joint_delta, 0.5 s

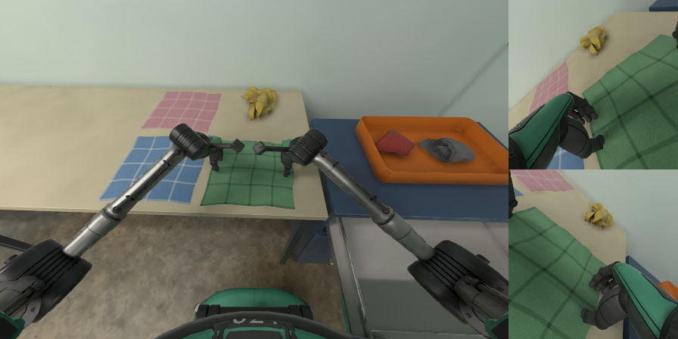R joints 33 27 -41 108 10 -83 47, 517 -101 805, 0 0 -100, 100 -4 0, 41, tips 15 18 125, 21 74 126, 4 74 126, -13 74 122, -28 76 109. L joints 33 29 -39 107 16 -78 40, 530 121 806, 0 0 -100, -100 4 0, 32, tips 16 -24 124, 21 -70 125, 4 -72 125, -13 -74 122, -28 -76 110. Torso joints 240. Base. Head 0 45. Camera 136 0 1283, 61 0 -79, 0 -100 0

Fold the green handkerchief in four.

R497500502504494493509497t500502500i500499500m500500500r500500500l500500500 L501502500500507505490506t499504501i500496501m500499501l500500500
